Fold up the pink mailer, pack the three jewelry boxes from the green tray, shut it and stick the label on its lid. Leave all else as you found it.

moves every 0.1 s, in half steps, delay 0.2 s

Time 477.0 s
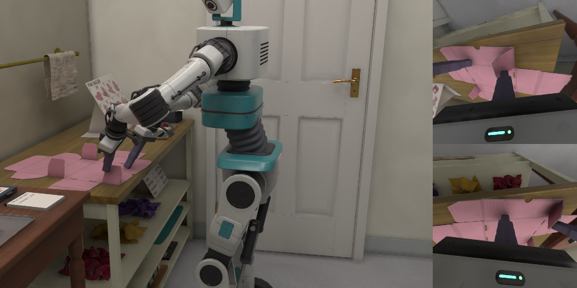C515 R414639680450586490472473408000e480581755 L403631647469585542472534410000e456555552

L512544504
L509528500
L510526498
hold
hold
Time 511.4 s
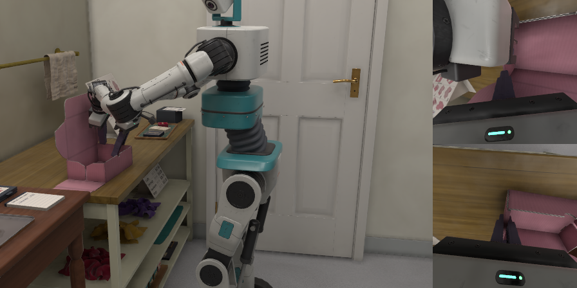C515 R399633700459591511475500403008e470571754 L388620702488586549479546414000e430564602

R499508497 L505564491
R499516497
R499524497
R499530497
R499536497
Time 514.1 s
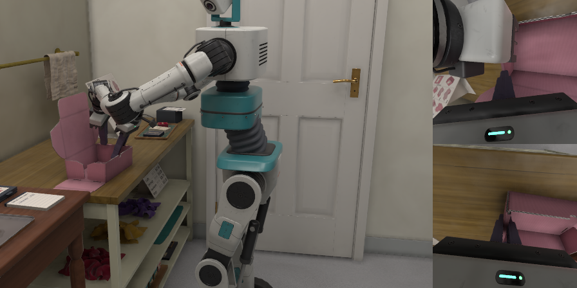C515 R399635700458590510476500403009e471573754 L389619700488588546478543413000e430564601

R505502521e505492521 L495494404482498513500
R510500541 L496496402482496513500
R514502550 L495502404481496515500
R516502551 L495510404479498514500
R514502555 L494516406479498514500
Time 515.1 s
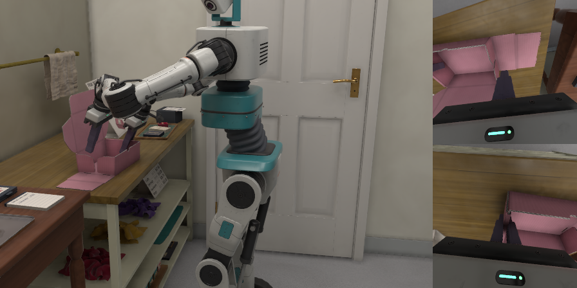C515 R404635720458590511475500403008e480571771 L387616652463592516475506403000e437554571

R510502544e523486533 L495570454498500504500
R509500539 L497556467
R506500523 L499532481499500502500
L499512493
hold
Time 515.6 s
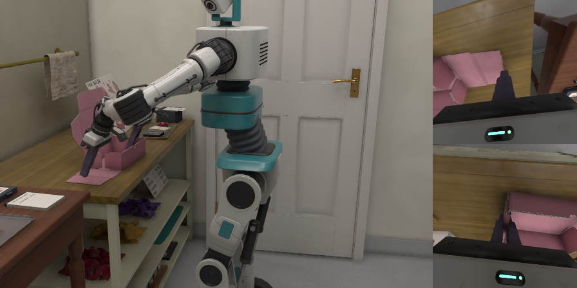C515 R407635733458590511475500403008e487568780 L385633637459591511476501403000e444557563

L500500500
hold
hold
L496512503
L493524501500502500500
L496528500
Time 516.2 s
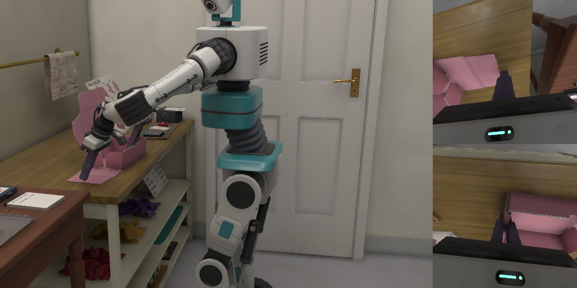C515 R408635734458590511475500403008e488568781 L385635636459591510475500403000e445557563

L498522504
L504512518
L508504532
L509500534
L506496523e492496507
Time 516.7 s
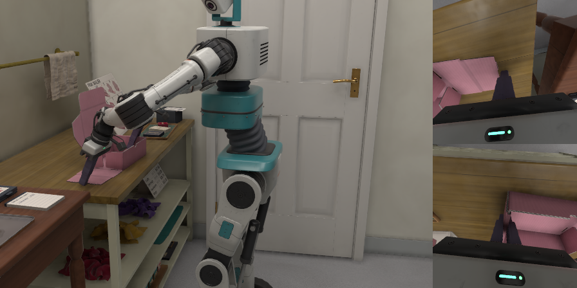C515 R408635734458590511475500403008e488568780 L384640637459591510475499403000e444560565

L506490519511502497500
L505486516516502495500
L507482520526502494500
L509478525534502491500
L511474531540502489500
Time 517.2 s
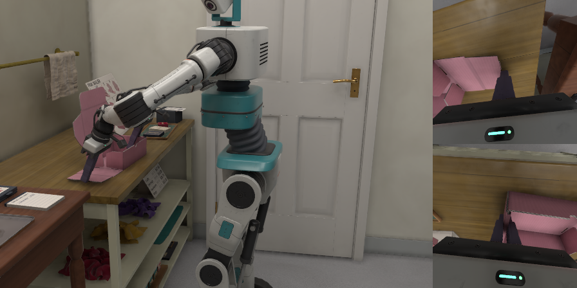C515 R408635735458590512475501403008e488567781 L385638640460591515475505403000e444559565

L511470535540502489500
L513468543532502492500
L516466551522502493500
L519456558514502496500
L513444548507500499540
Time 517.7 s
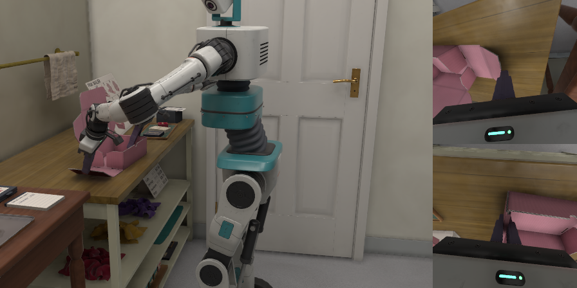C515 R408635736458590512475501403008e488567781 L386629645467585540477534409000e449555557

L510446537505500498540
L507458529505500498540
L506474523508500498540
L506486523513500498540
L508498527515502497540
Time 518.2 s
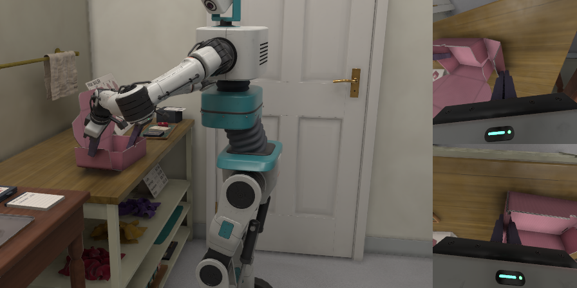C515 R408635734458590511475500403008e488568781 L389617656468583545477540411012e446554559

L508504532514502496540
L510508544511500497527
L513508552508500498500
L513512552505500498500e485518528
L512516550504500500500e484518530
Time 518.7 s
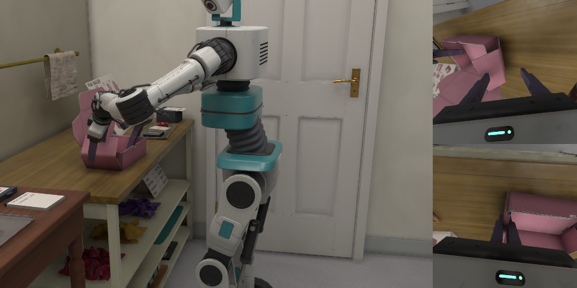C515 R408635734458590511475500403008e488568781 L392617665471578555478551417090e446556561

L512520545
L510522537
L506516519498500499500
L503508504
hold
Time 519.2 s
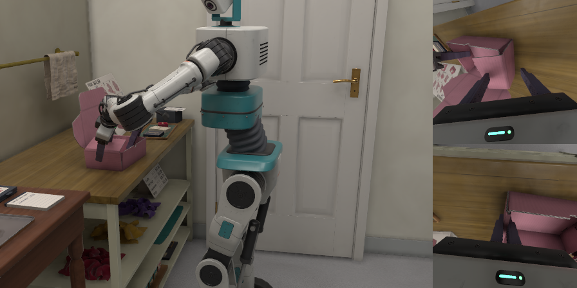C515 R408635734458590511475500403008e488568781 L395621677471576558478554418090e443562569

L500504500498500499460
L500504500498500499460
L501502498500500500460
L499502497500500500465
hold
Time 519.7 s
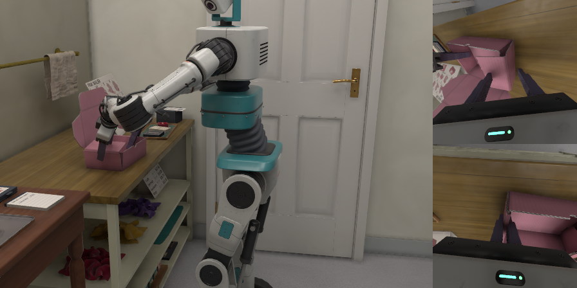C515 R408635734458590511475500403008e488568781 L395621678471577558479554418064e442563569

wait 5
L500498500
hold
hold
hold
L505500521495500502500
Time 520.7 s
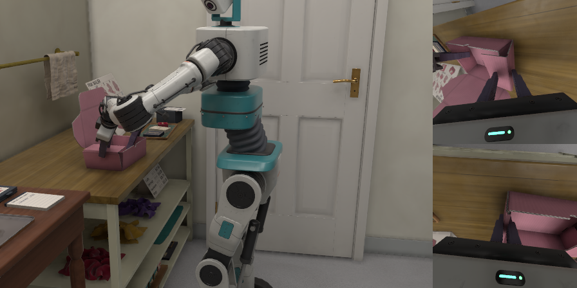C515 R408635734458590511475500403008e488568781 L395622677472577558479554418040e443563569

L511500540486500504500
L510504532477500506500
L506506514469500506500
L502510508467500507500
L503514506466502509500
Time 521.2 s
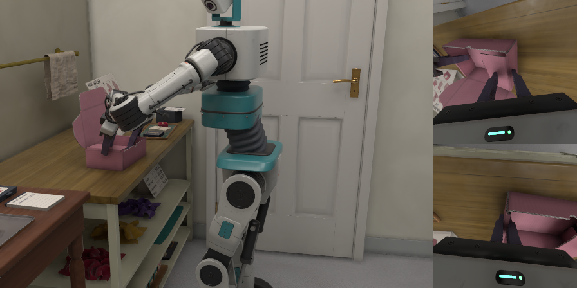C515 R408635735458590511475501403008e488567781 L396622683469583547478542412040e438564577

L503520506466502509500
L502528505468500508500
L501534503471500507500
L500538496475500505500e491500547
L498538483486500501500
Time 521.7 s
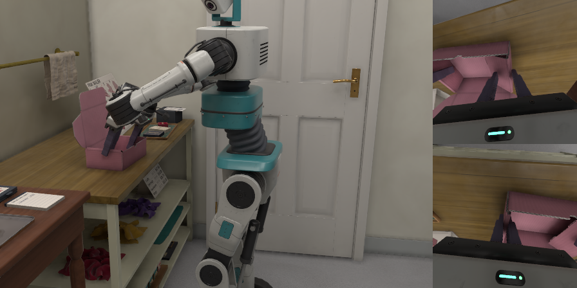C515 R408635734458590512475501403008e488568781 L396625683461590519475510404040e431564594

L495532472
L495520475
L498508490
hold
L500502500498500499460
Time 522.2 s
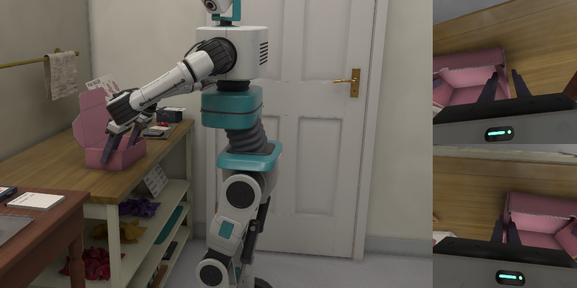C515 R408635734458590511475500403008e488568780 L395632679459591511475501403040e431565597

hold
hold
hold
hold
hold
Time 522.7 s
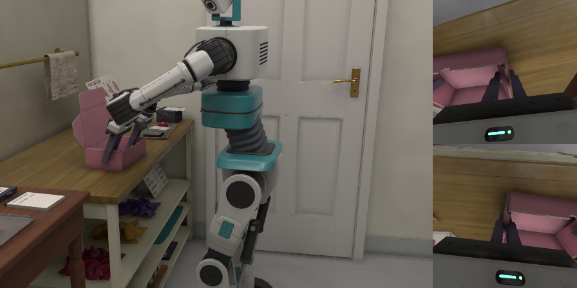C515 R408635733458590511475500403008e488568780 L396632680460591511475500403018e431565598

hold
hold
R500500500500500500522
hold
hold
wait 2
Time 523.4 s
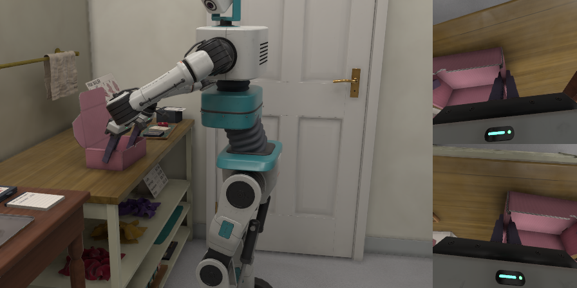C515 R408635734458590511475500403010e488567781 L395632679460591510475500403008e431565598

hold
R500480500
R500446500
R497420494498500499469
R495410484495500497500
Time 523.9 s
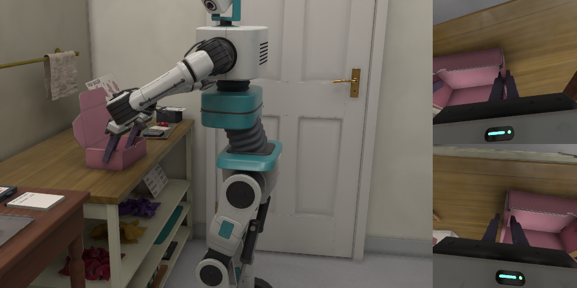C515 R408632734458590511475500403030e488567781 L395632679460591510475500403008e431565598

R488424459488500493500
R475450423475498491500
R467474410472498489500e454494459
R461486407471498491500
R457494407472498494500
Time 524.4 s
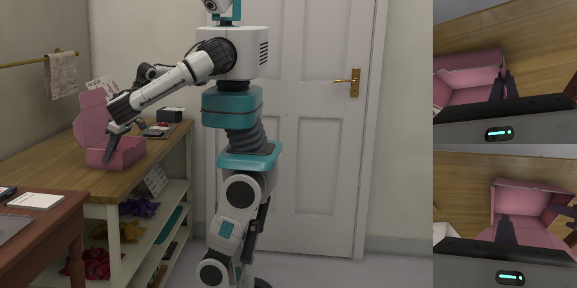C515 R404613722463593498475488404000e481561779 L395632679459591510475500403008e431565598

R452502408472498497500
R449506409473498499500
R449506409473498499500
R457514416478498499500
R467530426486498501500
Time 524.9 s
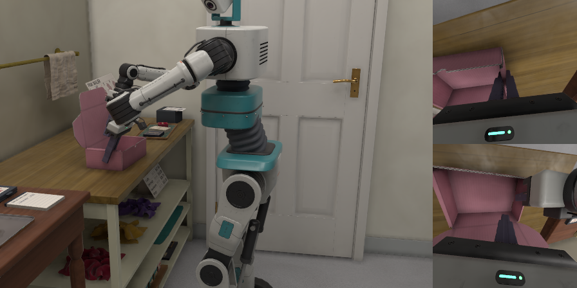C515 R391612697468591473476465409000e470563764 L395632679459591510475500403008e431565598

R480542448494500503500
R492544477
R498534495499500502500e504510497
R501522503
hold
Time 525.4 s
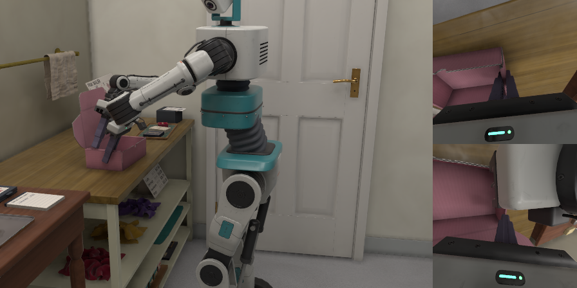C515 R384620682467587464477456413000e466567751 L395632679459591510475500403008e431565598

hold
R503532504 L501498503500502500508
R504540505
R506550506
R508558506
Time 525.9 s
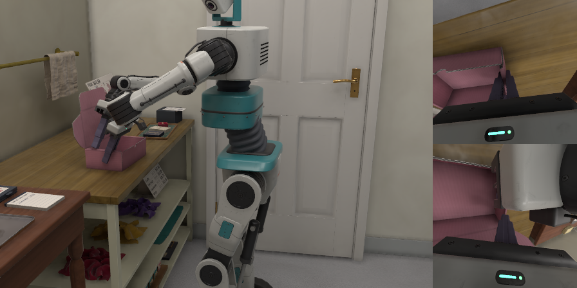C515 R384620682467587463478454414000e466567752 L395632679459591510475500403008e431565597

R508562506 L501504503
R507564508 L500510504
L500516504501500498508
R508562506 L502524505501500498500
L503528504
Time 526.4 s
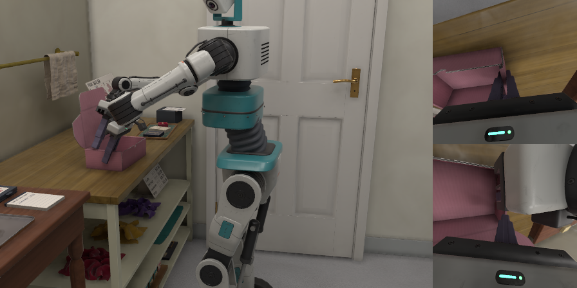C515 R384620682465585461479453414000e467568753 L395633679459590510475500403010e431565597

L501532503
L501534503
hold
hold
R508520506 L503532504499502497521
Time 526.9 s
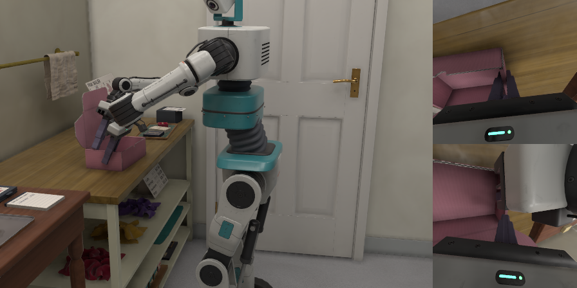C515 R384621682465585462479453414000e467568752 L395633679458590511475500403010e432566597

R510484512506500492540
R517456541508500493540
R518438577508500498540 L503526499500500496500
R527456603508500498540e525472572
R531474612510500498540e535476575
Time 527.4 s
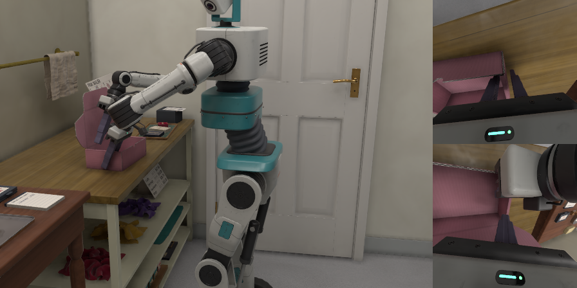C515 R387615688468588466477457413000e467566755 L395637679459591511474500403031e432567598

R532486615511500497540e539482571
R532490615509500496540e542484566 L500496500
R531488616509500496540 L500464500
R532490615511500497500 L500430500
R532492615511500497500 L501410498e480460496
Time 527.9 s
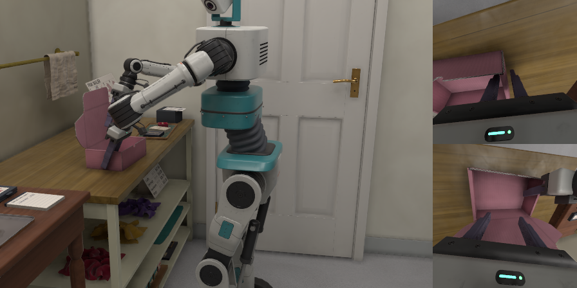C515 R395608719470591473476465409091e477561775 L395636679459591511475501403031e432567598

R533494615510500498500 L501404494e479454493
R533496615510500498500 L504416468499500497500
R532498615511500497500 L509432437497498496500
R533500613513500498500 L513448416498498495500
R534506614512500499500 L514460410498498495500
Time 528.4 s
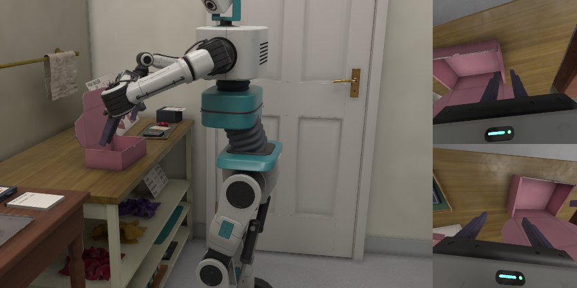C515 R404606751471594482475475406101e491556790 L396612674460591511475501403031e428557593

R534508614512500499500 L512468418498498495500
R534512614513500500500e549478526 L511474433
R534518614514500499500e547478523 L506486460497500496500
R535526612514500499500
R533538608516498500500
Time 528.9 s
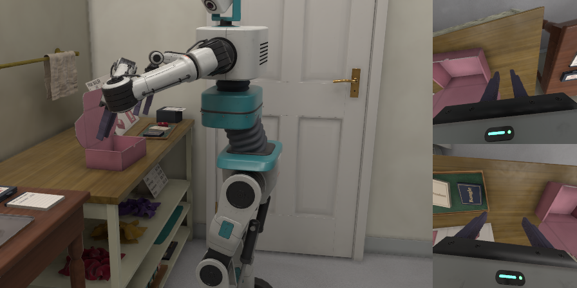C515 R414608783472596493476486404101e506550798 L399602653463592510476501403031e434550574

R531548598519498499500
R522556569514498499500
R512558536508500498500
R506538514
R501514503503500499500
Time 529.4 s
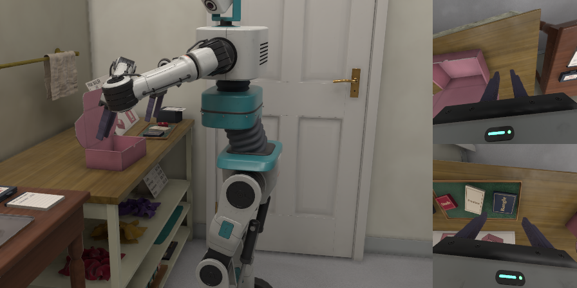C515 R422620807473596505477499403101e515549801 L399602653464593509476500403031e434550573

hold
hold
R503530499499498502500
R505558498
R504564497
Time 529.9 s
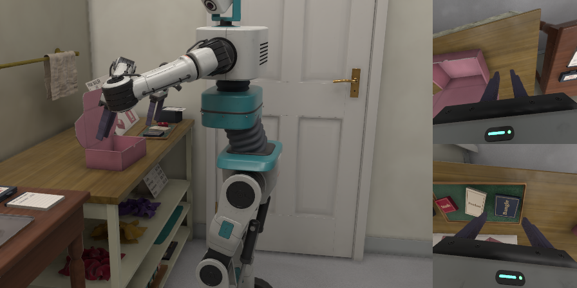C515 R422626808473596506478500403101e515551800 L399602653464593509476500403031e434550573

R501554498
R501532498
hold
hold
R499504502500500500475
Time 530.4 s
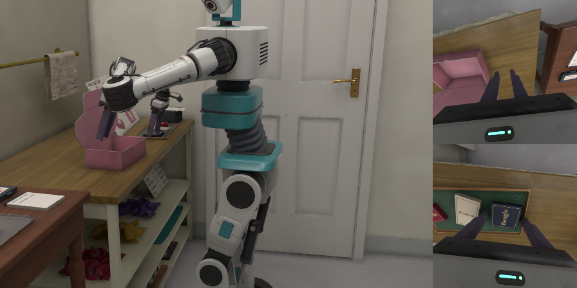C515 R423636808473596506478500402101e515555799 L399602653464593509476500403031e434550573

hold
hold
hold
hold
R502504501
